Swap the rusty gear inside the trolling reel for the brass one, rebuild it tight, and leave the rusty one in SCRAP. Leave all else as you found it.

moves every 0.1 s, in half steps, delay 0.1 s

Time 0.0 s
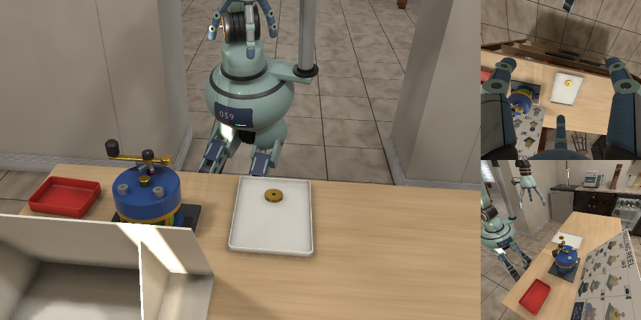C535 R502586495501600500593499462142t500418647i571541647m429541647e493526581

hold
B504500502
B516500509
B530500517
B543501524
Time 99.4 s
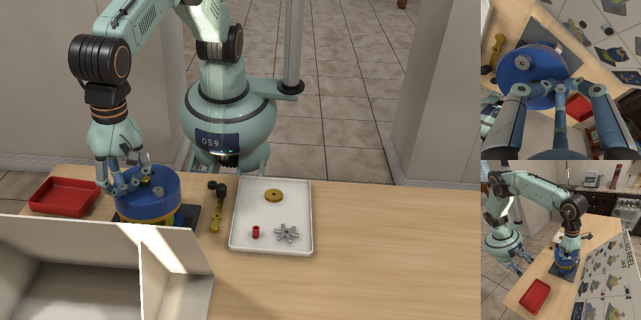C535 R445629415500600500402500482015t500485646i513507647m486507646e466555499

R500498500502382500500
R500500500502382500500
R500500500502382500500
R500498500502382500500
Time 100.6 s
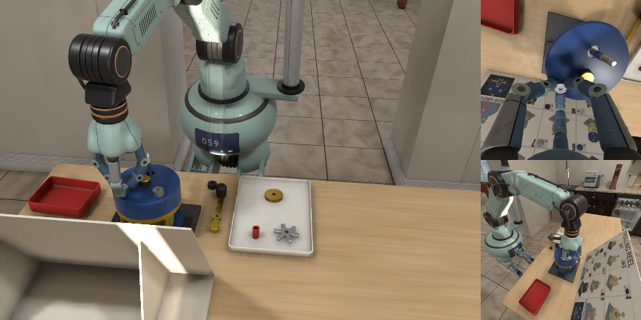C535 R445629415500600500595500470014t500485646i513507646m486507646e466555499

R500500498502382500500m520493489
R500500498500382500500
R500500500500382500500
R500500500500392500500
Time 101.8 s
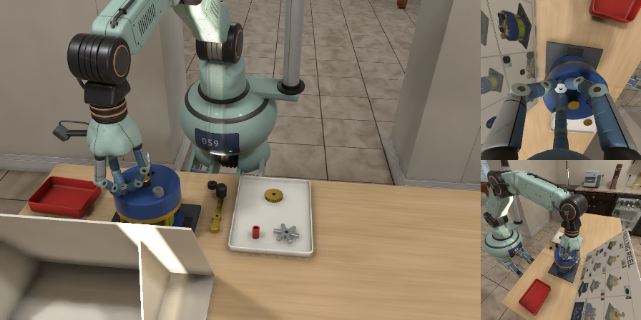C535 R445629415500600500552500586015t500485646i514508647m487508646e465555499

R500490500498580500500t500497500i502501500m497501500
R500492500498594500500t500497499i502502499m497501499
R500498500500604500500m497501500
R500502500500608500500t500499500i502502499
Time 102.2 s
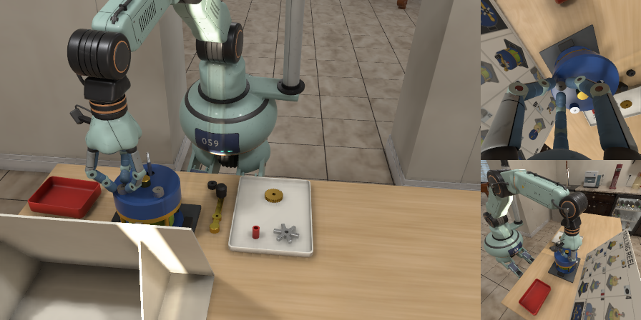C535 R445627415500600499592500539021t500481645i516509647m484509646e466554499

R500500500500610500500t500499501
R500500500500610500500t500499501i501501500m499501500
R500500500500608500500t500499501
R500500500498608500500m499501500
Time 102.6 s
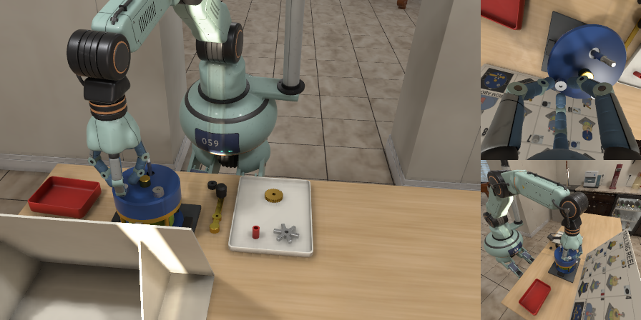C535 R445627415500600500591500458024t500480646i518510646m483510646e466555499

R500500500498610500500t500499500
R500500502500610500500
R500500500500610500500
R500500500498608500500
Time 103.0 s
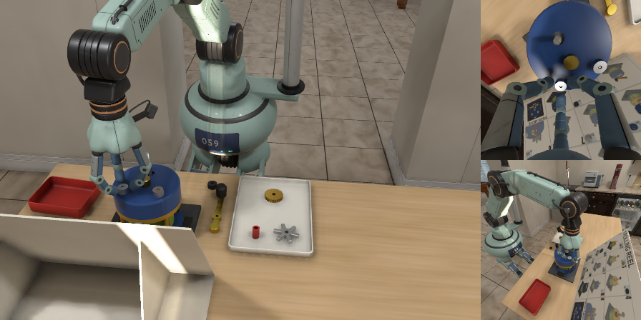C535 R445627415500600500531500405026t500479646i518510646m482511646e466555499

R500500500498610500500
R500500500498608500500
R500502500498608500500
R500500500498610500500
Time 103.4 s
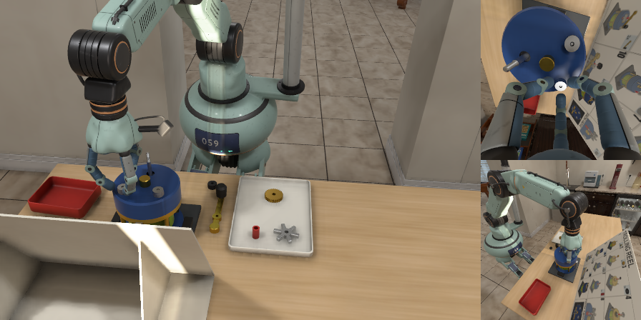C535 R445627415499600500451500413026t500479646i518510646m482511646e466555499

R500500500500610498500
R500500500500608498500
R500500500498610500500
R500500500498610500500
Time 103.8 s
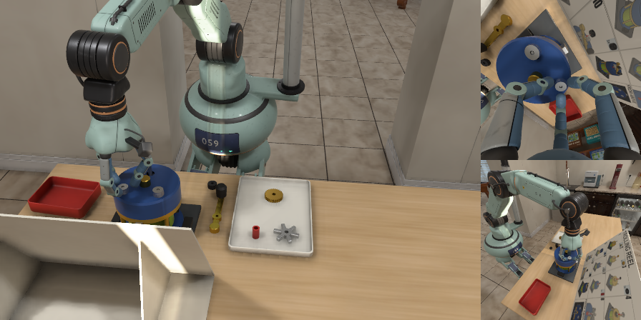C535 R445627415500600500403500478026t500479646i518510646m482511646e465555499

R500500500498608500500
R500500500500608500500
R500500500500610500500
R500502500498610500500
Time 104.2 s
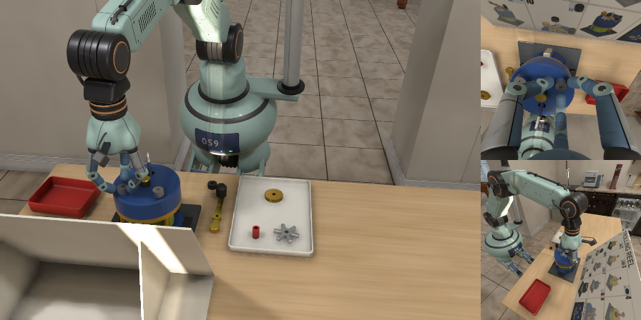C535 R445627415500600500418500557026t500479646i518510646m482511646e466555499

R500502500498608500500
R500504500500608500500
R500506500500600500500
R500504500500564500500
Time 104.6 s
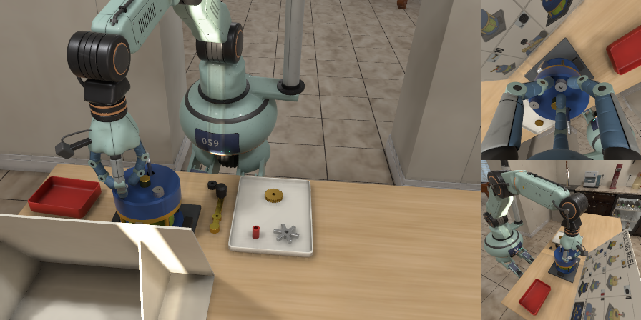C535 R445628415500600500485500599026t500479646i518510646m482511646e465555499

R500500500500522500500
hold
hold
R500502500500482500500t500504500i496498500m503498500
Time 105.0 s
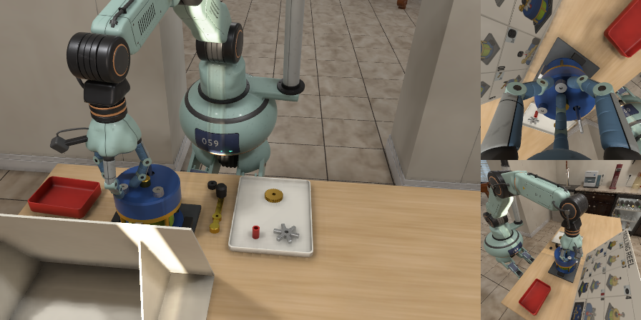C535 R445628415500600500504500600026t500479646i518510646m482511646e465555499

R502504502500462500500
R502504502500440500500t500504500i496498500
R500502500500420500500t500505500i498499500m503499501
R500500498500406500500t500499500i501500500m503498501
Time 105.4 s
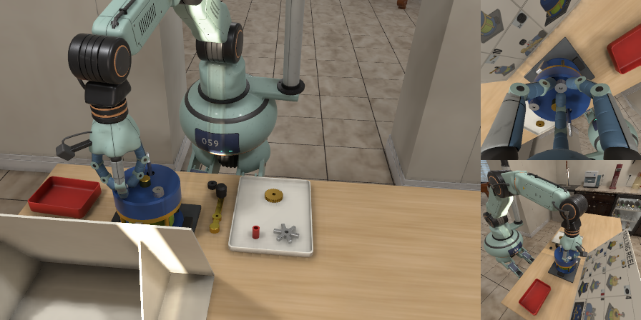C535 R445629415500600500470500595019t500482647i515509647m485509646e466555499

R500500500500396500500t500499500i501500500m504498500
R500500500500390500500t500503499i496497498m503498498
R500500500500392500500t500508497i490494495m509496495
R498500498502390500500t500512495i485491492m514494492
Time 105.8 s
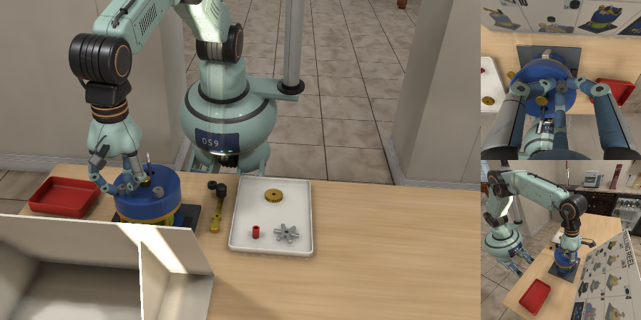C535 R445629415500600500411500545018t500484647i515510647m485507647e466555499

R500500498502392500500t500511495i486490492m514494492
R500500500500390500500
R500498500500390500500i489490493
R500500500502390500500
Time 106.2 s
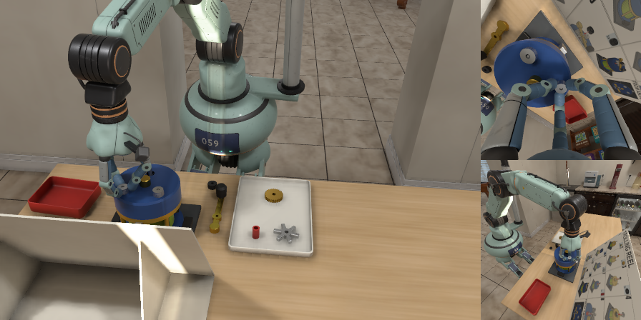C535 R445629415500600499406500466015t500485646i513510646m486506646e466555499

R500500500502390500500
R500498500500392500500
R502498500500390500500
R502500500502390500500
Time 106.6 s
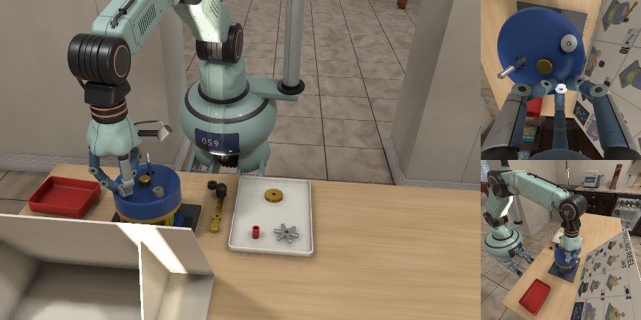C535 R445629415500600500462500408015t500485646i513510646m486506646e465555499

R502500500502390502500
R502500500500392500500i489489493m515496493
R502498500500390500500
R502500500502390500500
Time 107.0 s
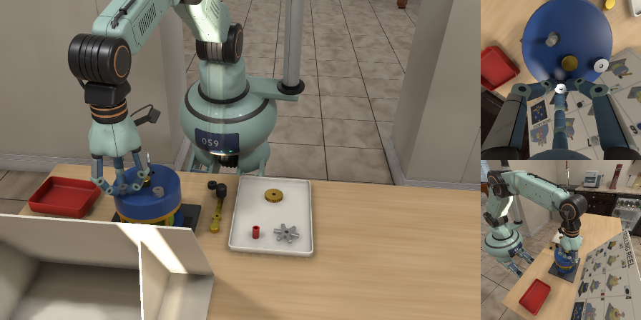C535 R445629415500600500542500409015t500485646i513509646m486506646e466555499

R502500500502390500500
R502500500502390500500
R502500500500390500500
R502500502500392500500
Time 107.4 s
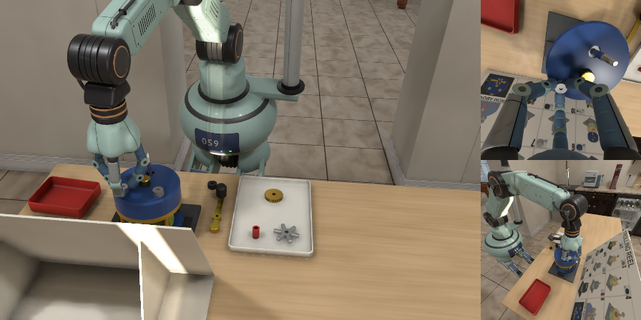C535 R445629415500600500596500471015t500485646i513509646m486506646e465555499

R500500502500392500500
R500500502502390500500
R500500502502388502500
R500500500500390502500
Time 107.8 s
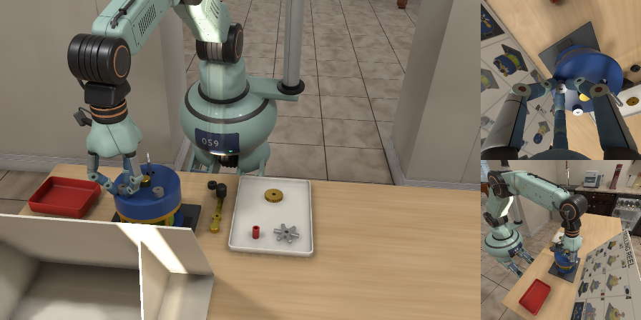C535 R445629415500600500587500550015t500485646i513509646m486506646e465555499

R500500502500398500500
R500500502502438500500
R500500500502478500500
Ri489489493m513496494
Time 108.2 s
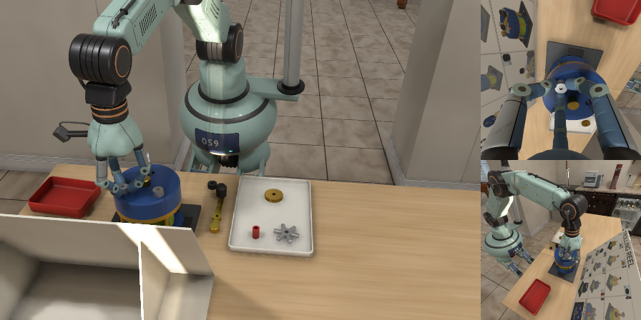C535 R445629415500600500544500590015t500485646i514509646m487506646e466555499

hold
R500500500500504500500t500509496i491491495m510497495
R498496500500518500500t500503499i497497499m503499499
R498494502498536500500t500499500i501501500m499500500
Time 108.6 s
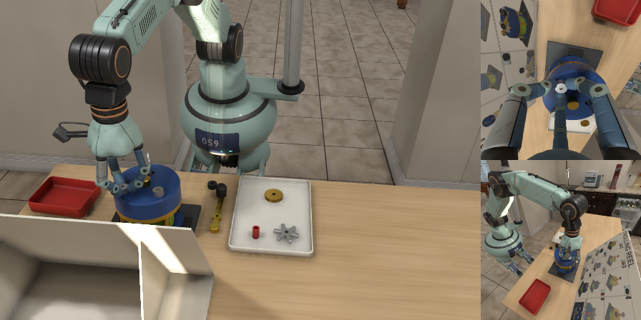C535 R445629415500600500544500590015t500485646i514509646m487506646e466555499

R498492502498560500500t500497500i502502500m497501500
R500490500500580500500t500497499i503502499m497501499
R500496500500598500500
R500500500498612500500t500498500m498501500
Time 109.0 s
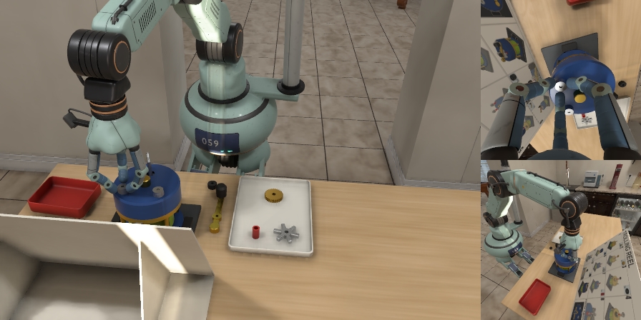C535 R445627415500600500583500555022t500481646i516510646m483508646e466555499

R500500500498616500500m499502500
R500500500500620500500m499502501
R500500500500618498500t500499500
R500500500498618500500
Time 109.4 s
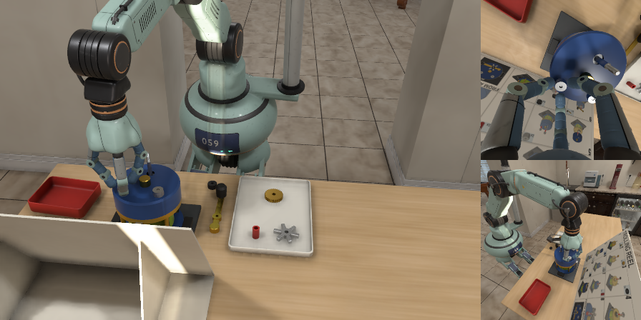C535 R445627415500600500596500471025t500480646i518511646m482510646e466555499

R500500500498618500500
R502500500498620500500
R500500500500618500500i501500501
R500500500500618498500
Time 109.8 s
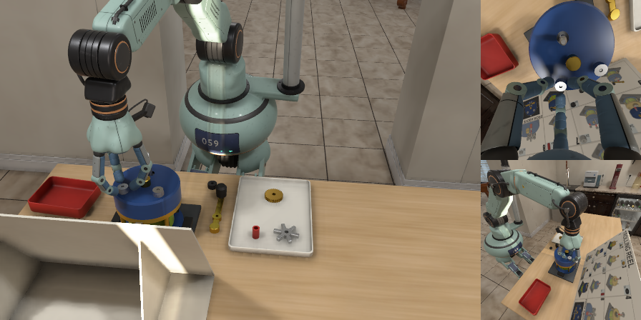C535 R445627415499600500547500412026t500479646i518511646m482510647e466554499

R500500500498618500500
R500500500498618500500
R500500500498618500500
R500500500498620500500
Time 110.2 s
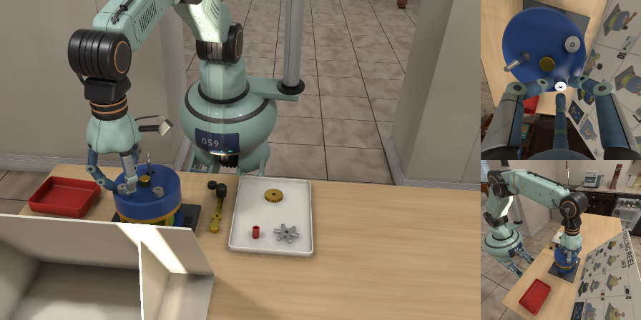C535 R445627415500600500461500408026t500479646i519511647m482510647e466555499

R500500500498618500500
R500500500498618498500
R500500500498618498500
R500500500500618500500
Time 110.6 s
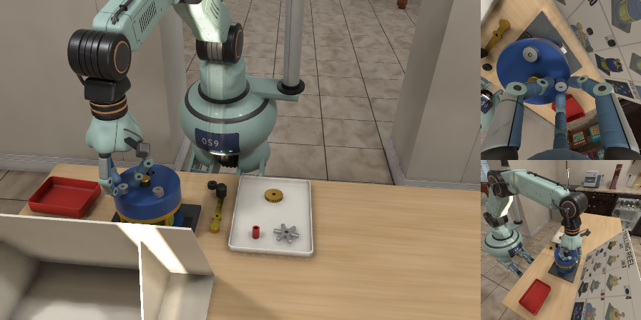C535 R445627415500600500401500485026t500479646i519511647m482510647e466555499

R500500500500618500500
R500502500498618500500
R500500500498618500500
R500502500498618500500
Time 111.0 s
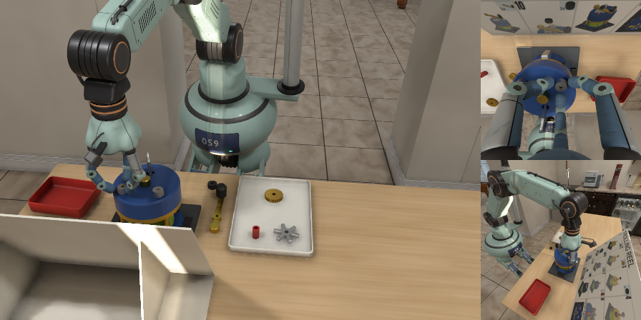C535 R445627415500600500426500567026t500479646i519511647m482510647e466555499

R500506500498618500500
R500506500500610500500
R500504500500568500500
R500502500500524500500
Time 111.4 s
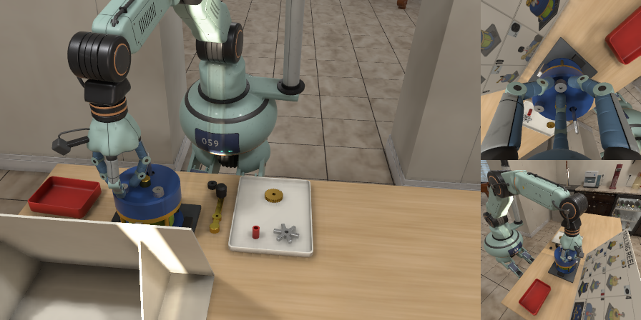C535 R445628415500600500499500600026t500479646i519511647m482510647e466555499

Rm499501500
hold
R500500500500496500500t500504500i495497499m504498500
R500502500500482500500
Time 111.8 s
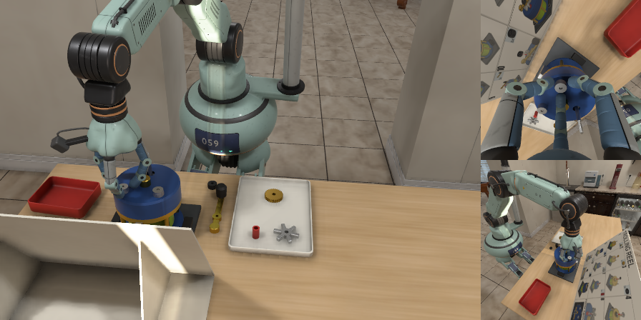C535 R445628415500600500504500600026t500479646i519511647m483510646e466555499

R500504500500464500500t500504500i495497500m504498500
R500502500500440500500i496498500m505497500
R500500500500420500500i498499499m503498499
R500500500500400500500t500505498i493495496m508496496
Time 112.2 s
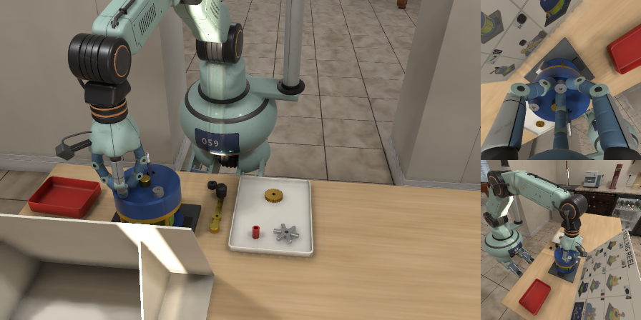C535 R445629415500600500469500595018t500483647i514509647m486507647e466555499

R500502500502388500500t500509495i489491492m513494492
R500500500502382500500t500510495i488490492m514494492
R502500498500382500500
R502498498500382500500m513495493
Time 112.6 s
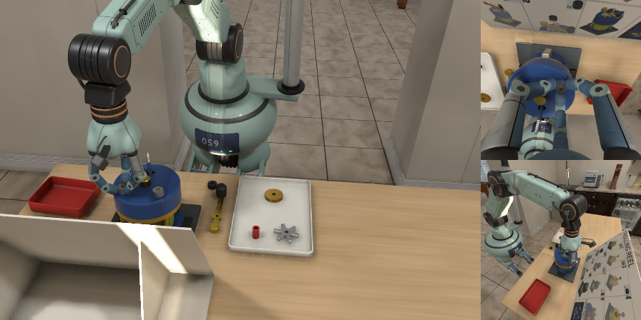C535 R445629415500600500409500540015t500484646i513509646m487506646e466555499

R502498500502382500500
R502500500502382500500
R502500500502380500500
R502498500500380500500
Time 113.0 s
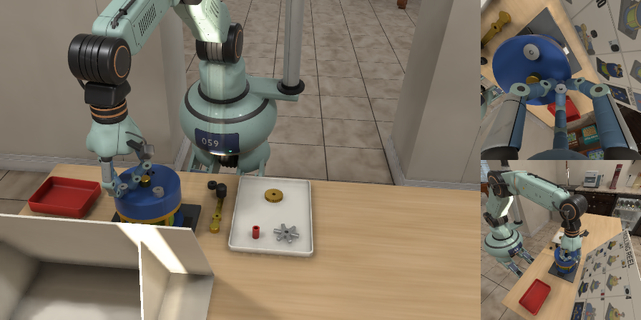C535 R445629415500600500411500454015t500484646i513509646m487507646e466555499

R502498500502382500500
R502500500502382500500
R502500500502380500500
R502498502502380500500
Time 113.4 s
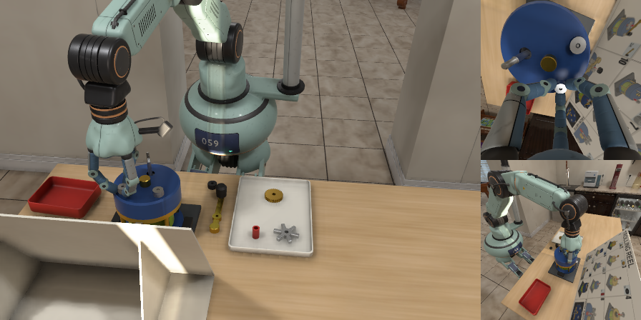C535 R445629415500600500480500402015t500484646i513509646m487507646e466555499

R502498502502380500500i489489493m514496493
R502498502502382500500
R500498502500380500500
R500500502500382500500
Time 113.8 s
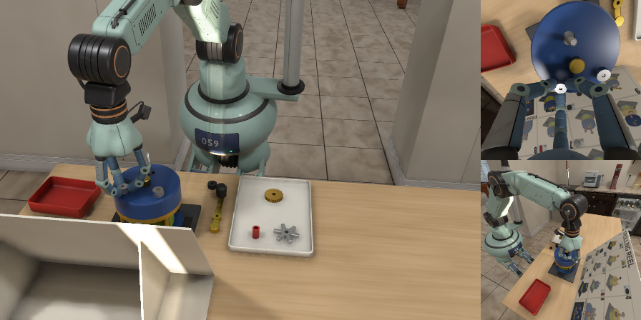C535 R445629415500600500564500424015t500484646i514508646m487507646e466555499

R500500502502382500500
R500500502502384500500
R500498502502382500500
R500498502500382502500
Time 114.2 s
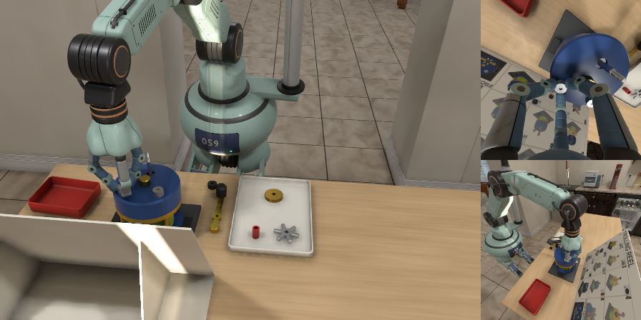C535 R445629415500600500600500503015t500484646i514508646m487507646e465555499

R500500502500382502500
R500498502502382500500
R498500500502390500500
R498500500500432500500
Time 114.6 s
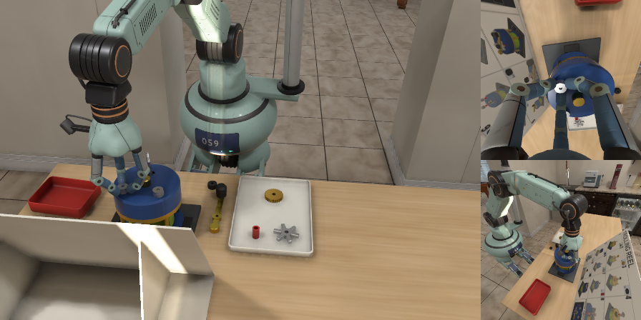C535 R445629415500600500569500573015t500484646i514508646m488507646e466555499

R498498500500476500500
R498500500500496500500
hold
hold
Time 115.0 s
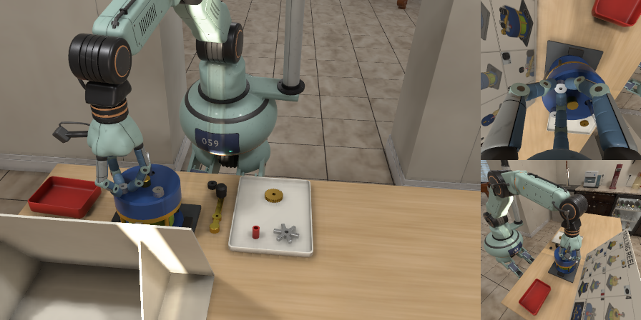C535 R445629415500600500543500590015t500484646i514508646m488508646e466555499

R498496500500518500500t500507497i491493495m509496496
R498494500500538500500t500502499i497498498m503499498
R498492500500562500500t500499500i501501500m499500500
R498488500498582500500t500497500i502502500m497501500
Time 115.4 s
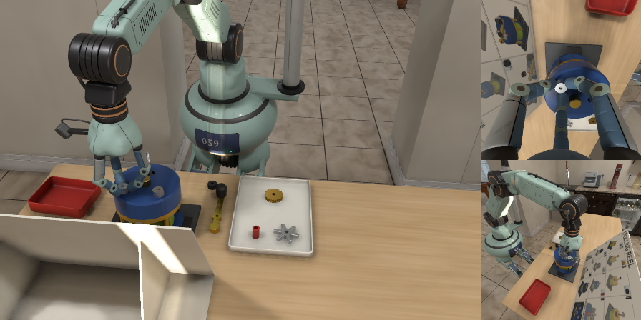C535 R445628415500600500560500580017t500483646i515508646m487509646e466555499

R500492500498600500500
R500498500500612500500i502501500
R500502500500618500500m498501500
R500500500500618500500t500499500i501501500m497501500
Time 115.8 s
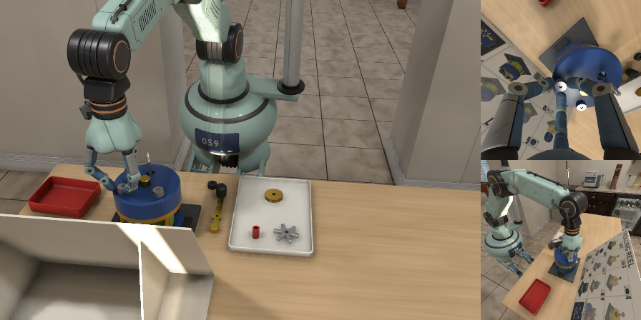C535 R445627415500600500597500526021t500481646i517509646m485509646e466555499

R500500500498618500500
R500500500498618500500
R500500500500618500500
R500500500500616500500i501500500
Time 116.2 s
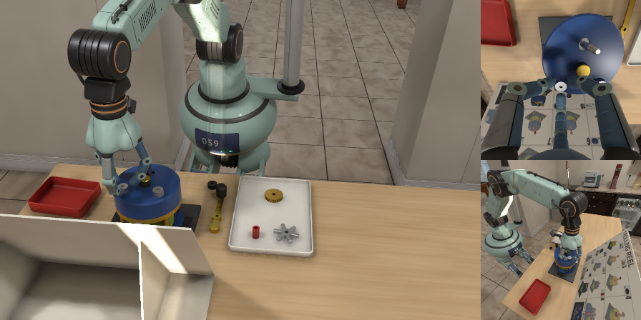C535 R445627415500600500573500432025t500480646i517510646m482510646e466554499

R500502500498618500500
R500500500498618500500
R500500500498620498500
R500500500498618498500
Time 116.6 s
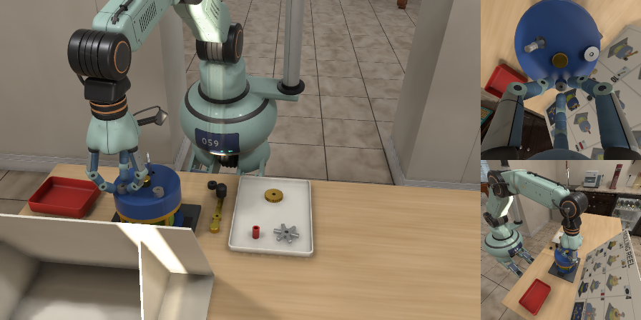C535 R445627415500600500493500400025t500480646i518510646m482510646e466555499

R500500500498618500500
R500500500500618500500
R500500500500620500500
R500500500498620500500
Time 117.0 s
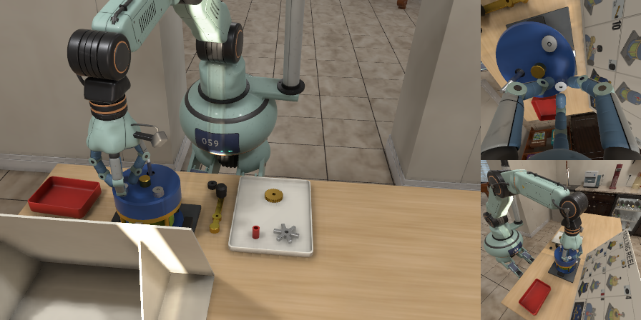C535 R445627415500600500425500434025t500480646i518510646m482510646e466555499

R500500500498620500500
R500500500498618500500
R500500500498616500500
R502500500498618500500
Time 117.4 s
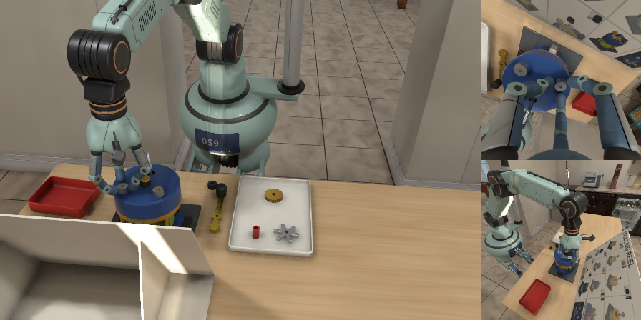C535 R445627415500600500404500529025t500480646i518510646m482510646e466555499

R500500500498618500500
R500502500498618500500
R500504500500618500500
R500506500500610500500
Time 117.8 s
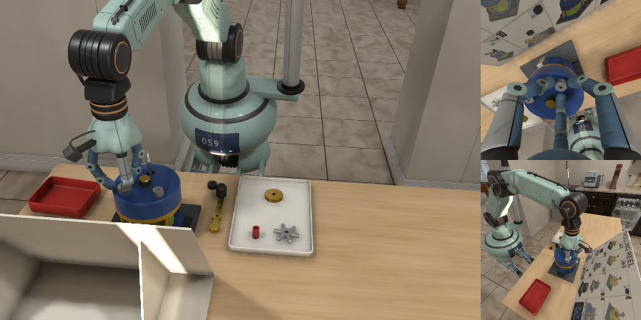C535 R445627415500600500463500593025t500480646i518510646m482510646e466555499

R500506500498568500500
R500502500498524500500
hold
R500500500
